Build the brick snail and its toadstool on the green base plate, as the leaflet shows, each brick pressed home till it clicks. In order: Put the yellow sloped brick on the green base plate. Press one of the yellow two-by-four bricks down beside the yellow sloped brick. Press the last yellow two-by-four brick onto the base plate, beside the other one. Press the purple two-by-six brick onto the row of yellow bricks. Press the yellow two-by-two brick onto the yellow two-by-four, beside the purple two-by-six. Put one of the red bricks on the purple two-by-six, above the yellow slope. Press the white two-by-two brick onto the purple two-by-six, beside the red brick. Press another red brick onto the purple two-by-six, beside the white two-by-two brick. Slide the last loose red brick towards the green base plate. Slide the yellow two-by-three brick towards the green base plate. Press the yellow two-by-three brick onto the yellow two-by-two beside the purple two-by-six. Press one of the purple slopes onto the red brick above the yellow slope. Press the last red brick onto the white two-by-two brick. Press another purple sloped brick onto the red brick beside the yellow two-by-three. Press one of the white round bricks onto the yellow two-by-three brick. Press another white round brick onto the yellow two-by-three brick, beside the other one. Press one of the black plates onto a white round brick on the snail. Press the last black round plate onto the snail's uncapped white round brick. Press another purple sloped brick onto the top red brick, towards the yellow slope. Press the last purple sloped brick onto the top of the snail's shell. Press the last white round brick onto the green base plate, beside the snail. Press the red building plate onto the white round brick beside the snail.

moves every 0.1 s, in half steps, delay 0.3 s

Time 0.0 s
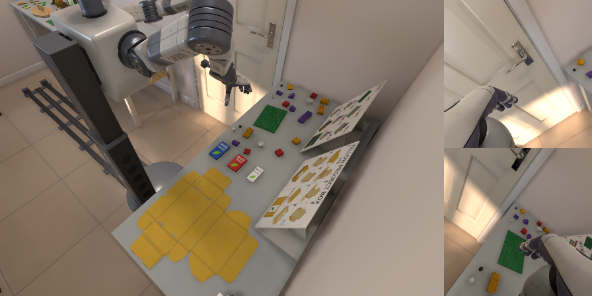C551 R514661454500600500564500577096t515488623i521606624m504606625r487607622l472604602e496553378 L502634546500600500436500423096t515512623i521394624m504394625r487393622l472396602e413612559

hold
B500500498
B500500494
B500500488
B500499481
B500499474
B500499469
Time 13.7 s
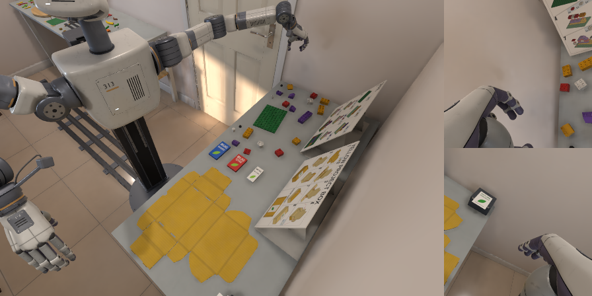C551 R399647295500600500566500425096t515488623i521606624m504606625r487607622l472604602e322558350 L596657544499596527400500497046t515483624i523423625m506422625r490460567l478461560e492627540

R500544500e500544500 L500544500e500544500
R500542500e500544500 L500542500e500544500
R500546500e502542501 L500546500e500544500
R500544500e500544500 L500544500e500544500
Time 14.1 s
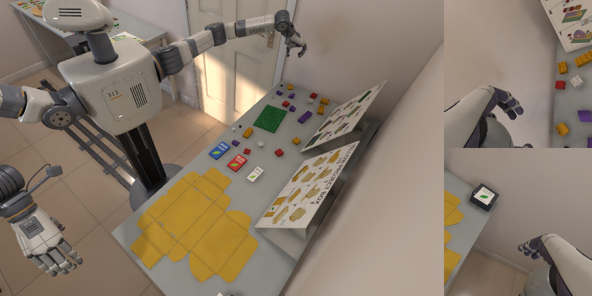C551 R399657295500600500566500425096t515488623i521606624m504606625r487607622l472604602e322567350 L596667544499596527400500497046t515483624i523423625m506422625r490460567l478461560e492636540

R500542500e498544499 L500542500e500544500
R500540500e498544501 L500540500e500542500
R500542500e499544502 L500542500e500544500
R500544500e500546500 L500546500e500544500
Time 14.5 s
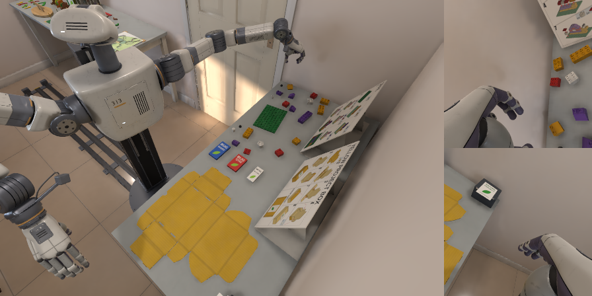C551 R399665295500600500566500425096t515488623i521606624m504606625r487607622l472604602e322576350 L596675544499596527400500497046t515483624i523423625m506422625r490460567l478461560e492645540

R500546500e500546500 L500546500e500546500
R500544500e500546500 L500544500e500546500
R500546500e500546500 L500546500e500546500
R500546500e500546500 L500546500e500546500
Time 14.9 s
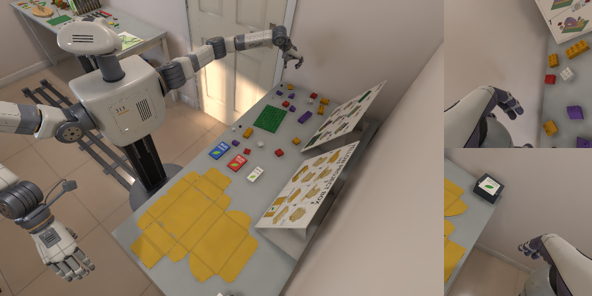C551 R399673295500600500566500425096t515488623i521606624m504606625r487607622l472604602e321585350 L596684545499596527400500497046t515483624i523423625m506422625r490460567l478461560e492654540

R500548500e501546498 L500548500e500546500
R500544500e500544500 L500544500e500544500
R500544500e500544500 L500542500e500544500
R500542500e499544502 L500542500e500544500
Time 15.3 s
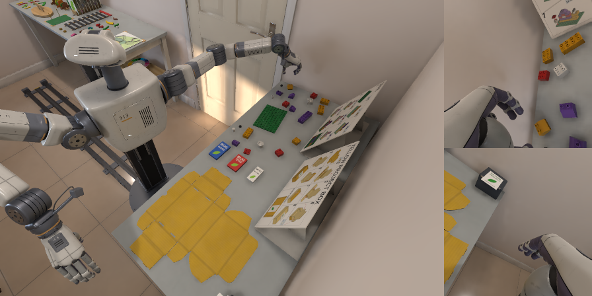C551 R399683295500600500566500425096t515488623i521606624m504606625r487607622l472604602e321594350 L596693544499596527400500497046t515483624i523423625m506422625r490460567l478461560e492663540

R500538500e495546503 L500538500e500544500
R500530500e493544504 L500530500e502542499
R500520500e495532503 L500520500e502530499
R500512500 L500510500
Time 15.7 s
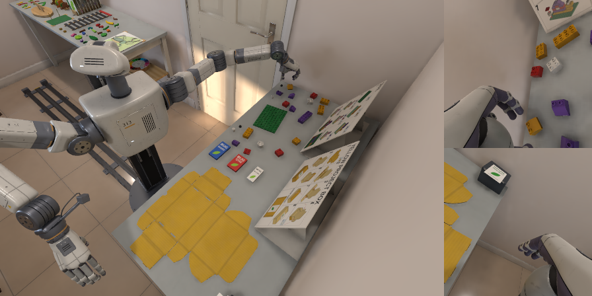C551 R399692295500600500566500425096t515488623i521606624m504606625r487607622l472604602e321603351 L596702544499596527400500497046t515483624i523423625m506422625r490460567l478461560e492672540

R500504500
hold
hold
L500502500
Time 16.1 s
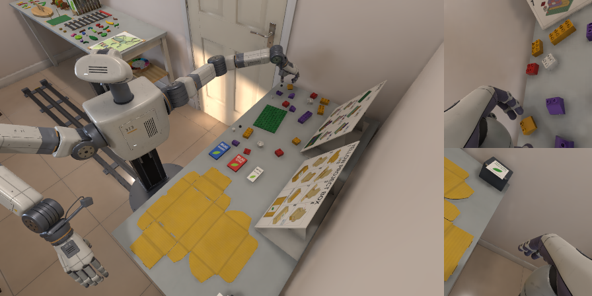C551 R399695295500600500566500425096t515488623i521606624m504606625r487607622l472604602e321607351 L596705545499596527400500497046t515483624i523423625m506422625r490460567l478461560e492676539

hold
L503500503
L511498511
L523502523
L532520536
L538538544
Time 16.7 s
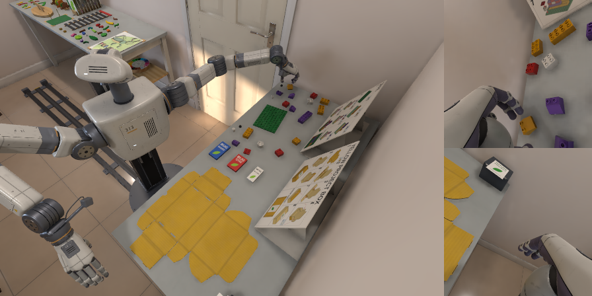C551 R399695295500600500566500425096t515488623i521606624m504606625r487607622l472604602e321607351 L597706545499596527400500497046t515483624i523423625m506422625r490460567l478461560e493676539

L534544541
L528542533
L517536521
L507530510
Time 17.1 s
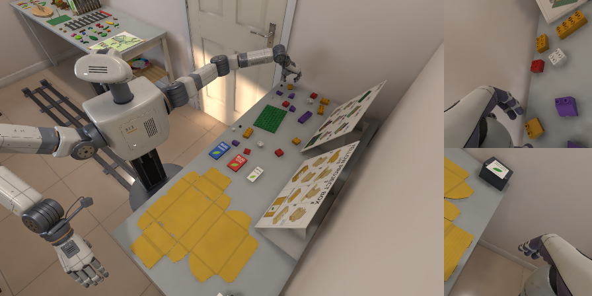C551 R399695295500600500566500425096t515488623i521606624m504606625r487607622l472604602e321607351 L603710552499596527400500497046t515483624i523423625m506422625r490460567l478461560e499674535

hold
L500506500
hold
hold
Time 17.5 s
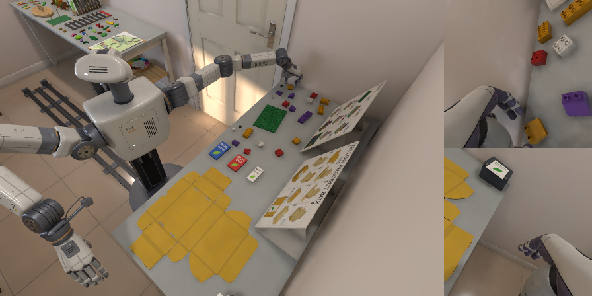C551 R399695295500600500566500425096t515488623i521606624m504606625r487607622l472604602e321607351 L606717556499596527400500497046t515483624i523423625m506422625r490460567l478461560e501673533

L500520500t500495500i500504500m500505500
L500536500
L500536500t500495500i500504500m500505500
L500522500t500496500i500504500m500505500
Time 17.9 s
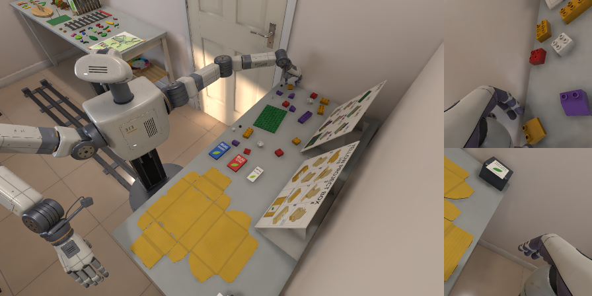C551 R399695295500600500566500425096t515488623i521606624m504606625r487607622l472604602e321607351 L606718556499596527400500497044t515483624i523423625m506423625r490460567l478461560e501673534

Lt500497500i500504500m500505500
Lt500497500i500504500m500505500
Lt500497500i500504500m500505500
Lt500501500i500504500m501500500
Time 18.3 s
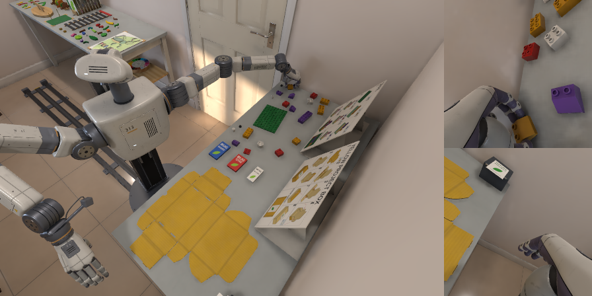C551 R399695295500600500566500425096t515488623i521606624m504606625r487607622l472604602e321607351 L606723556499596528400500497031t515477624i523430625m506431625r490460567l478461560e501674534

Li500504500m500499500
L499498498t500495499i500501500m500503499r500500499
L497480487500494500500t501485497i500503499m499507498r500500497l500500498
L496460470500486500500t502477494i499507498m499511496l501500497
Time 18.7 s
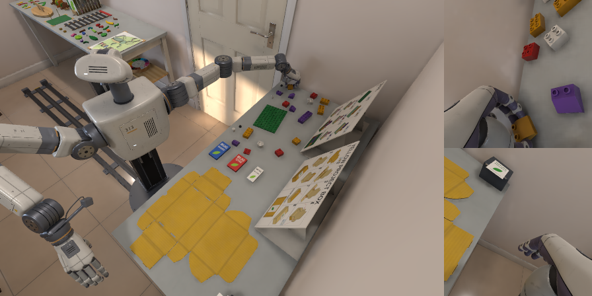C551 R399695295500600500566500425096t515488623i521606624m504606625r487607622l472604602e321607351 L606723556499596527400500497030t515478624i523433625m507432625r490460567l478461560e501674534

L493454436500472500500t502477493i499510497m500511496r500500497e500498500
L488462403500460500500i499511497m500512496r500500497l501499497e508498494
L485476382500450500500r500500497
L484486373500446500500t501479494r500500497l500500498
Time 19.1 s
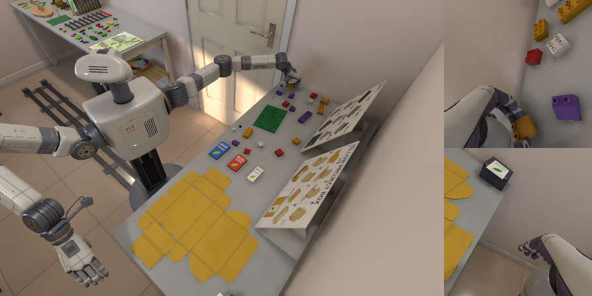C551 R399695295500600500566500425096t515488623i521606624m504606625r487607622l472604602e321607351 L605717550497596527401500487026t516474624i524432625m506433625r490460564l479461557e500673534

L483496369500444500500r500500497l500500498
L483500369500444500500
L482506370499444502500r500499497l500499498
L482510372499446502500
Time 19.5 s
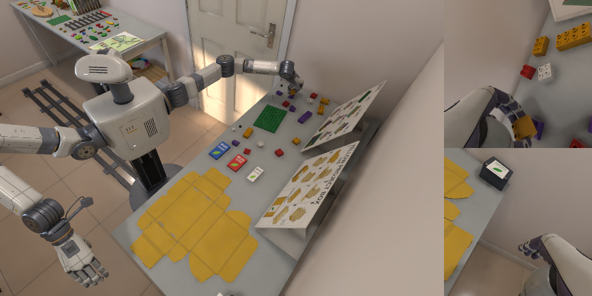C551 R399695295500600500566500425096t515488623i521606624m504606625r487607622l472604602e321607351 L601714525488596524411501454026t516474624i524433625m507433625r490460560l479460555e506671529

L482512370499446502500
L481514374499446502500r500499499l500499498e559478398
L484516379499448502500
L484516387500450500500
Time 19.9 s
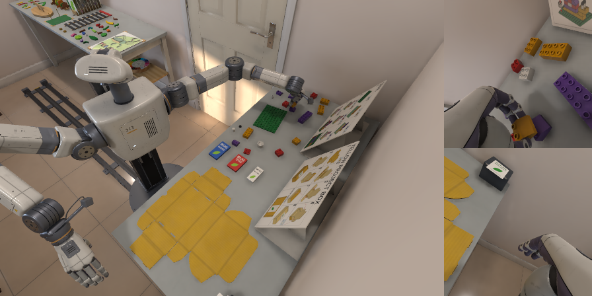C551 R399695295500600500566500425096t515488623i521606624m504606625r487607622l472604602e321607351 L598715499480596518435501424026t516474624i524433625m507433625r490459557l478459553e518667514

L486520403500458500500r499499499
L488520422500466500500
L492522446499476502500
L495524465499484502500
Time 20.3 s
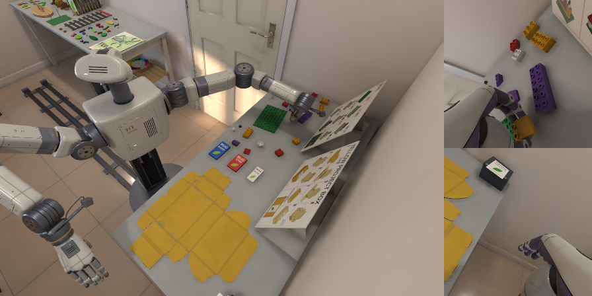C551 R399695295500600500566500425096t515488623i521606624m504606625r487607622l472604602e321607351 L594719474476596510467501406026t515474624i524433625m507433625r490458556l478458551e528665494

L498520485
L499512496
L500506500
hold
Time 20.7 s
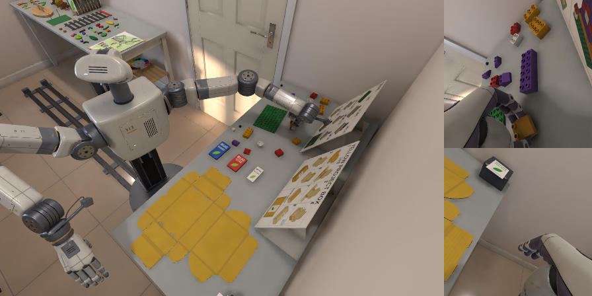C551 R399695295500600500566500425096t515488623i521606624m504606625r487607622l472604602e321607351 L593723468474596507477501403026t516474624i524433625m507433625r490458556l478458551e530667485

hold
Lt501483496i499508498m499509497r500499500
Lt500494499i500503499m500503499
Lt500501500i500499500m500499500r500501500
Lt500503500i500496500m500497500r500501500
Lt500505500i500495500m500495500
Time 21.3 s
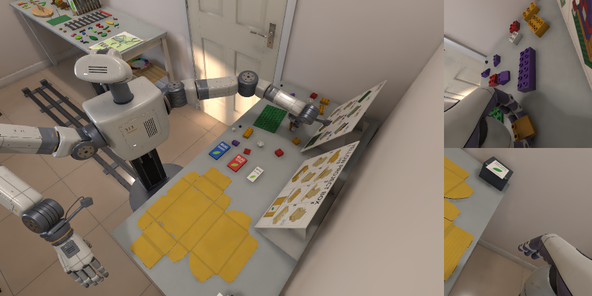C551 R399695295500600500566500425096t515488623i521606624m504606625r487607622l472604602e321607351 L593724468474596507477501403027t515475624i524433625m506433625r490457556l478458551e530667485

Lt500509500i500489501m500489500r500500503l500501504
Lt500507500i500487501m500492500r500501504l500501503
Lt500504500i500487501r500501507l501502506
Li500490500l501501503
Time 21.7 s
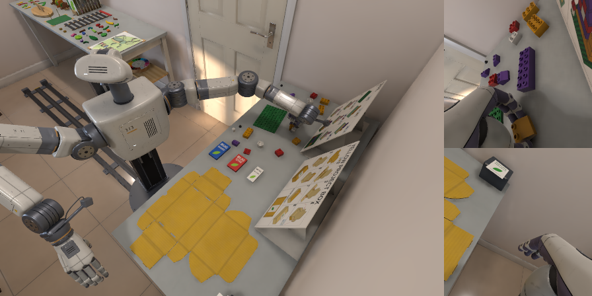C551 R399695295500600500566500425096t515488623i521606624m504606625r487607622l472604602e321607351 L593724467474596507476501403037t515480624i524430625m506427625r490458557l478459552e530667485

Li500493500r500500504l500500503
Lr500500502l500500502
L499502502t500499500i501497500r500500502l501501502
L499498502500502500500i501499500l501500501
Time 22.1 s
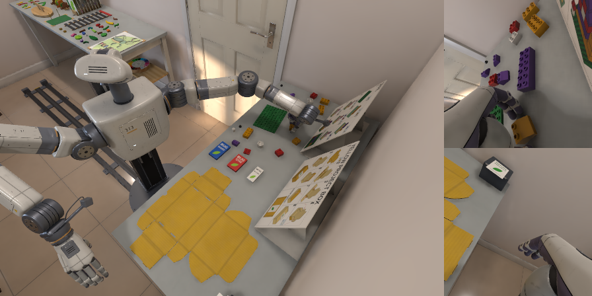C551 R399695295500600500566500425096t515488623i521606624m504606625r487607622l472604602e321607351 L593724468474596507476501403049t515485624i523418625m506422625r490459564l478460557e530667485

L499486502499512498500i501500500l501500501
L500472500499524498500i500504500l500500501
L498470499499538498500i500505500
L498476499497552497500i500505500
L498482499497560495500
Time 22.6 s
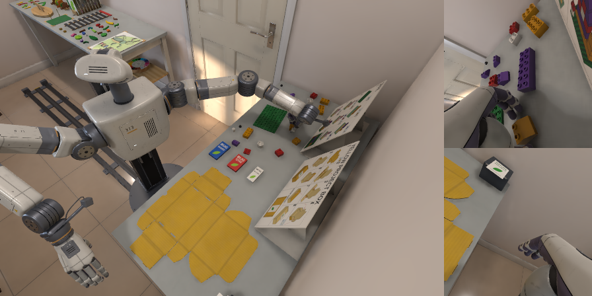C551 R399695295500600500566500425096t515488623i521606624m504606625r487607622l472604602e321607351 L593722468475597508471501404049t515484624i524417625m506422625r490459566l479461559e529666488

L498486499497562495500
L496488499497562497500
L496490499495564496500
L496492499495564496500
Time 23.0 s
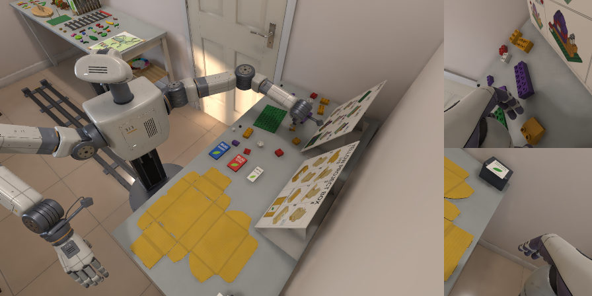C551 R399695295500600500566500425096t515488623i521606624m504606625r487607622l472604602e321607351 L593717468482597515439501421046t515484624i524422625m506422625r490459566l479461560e525665500

L498494501494562498500
L498494501494562498500
L498496499494562498500
L496496501494562498500
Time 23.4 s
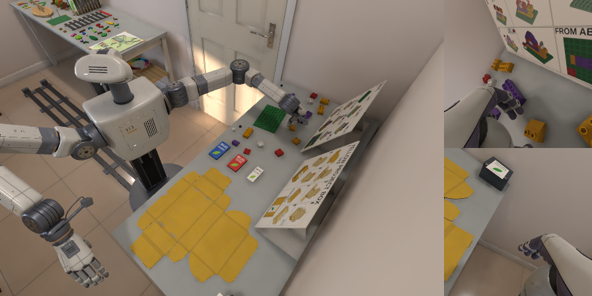C551 R399695295500600500566500425096t515488623i521606624m504606625r487607622l472604602e321607351 L592715468492598518411501455046t515484624i524423625m506422625r490459566l479461560e519666513

L498496501494562500500
L498496501494564500500
L499498502494564500500e468514533
Re500500500 L499498502493564502500
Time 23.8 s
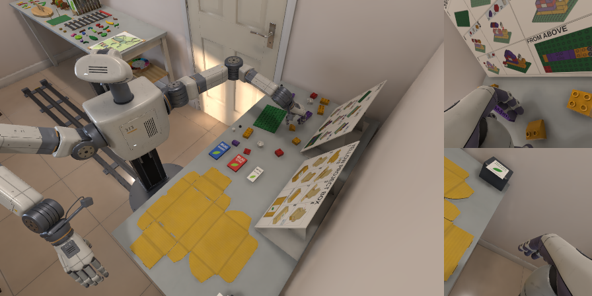C551 R399695295500600500566500425096t515488623i521606624m504606625r487607622l472604602e321607351 L592714468500599516400500497046t515484624i524423625m506422625r490459566l479461560e512668523

L499498504495562503500e479514517
L499498502495562503500
L499500502495562503500
L499500502495564503500
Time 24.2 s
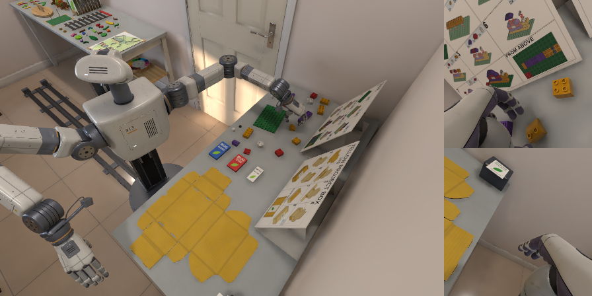C551 R399695295500600500566500425096t515488623i521606624m504606625r487607622l472604602e320608351 L592714468505599511409500540046t515484624i524423625m506422625r490459566l479461560e506670529

L499500502497564503500
L500500500497564503500
L500502500496564505500
L500502500498564506500
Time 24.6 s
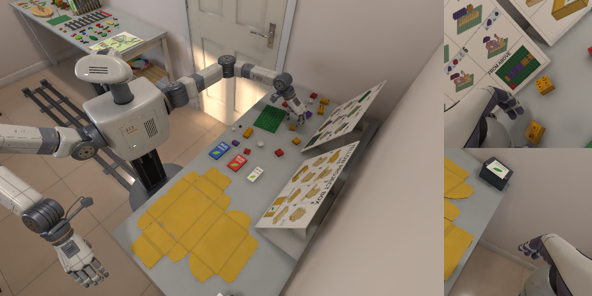C551 R399695295500600500566500425096t515488623i521606624m504606625r487607622l472604602e320608351 L592714468506600505438500578046t515484624i524423625m506422625r490459566l479461560e507671529

L500504500498564506500
L500504500501562504500
L500506500501558504500
L500506500501552504500e539482440
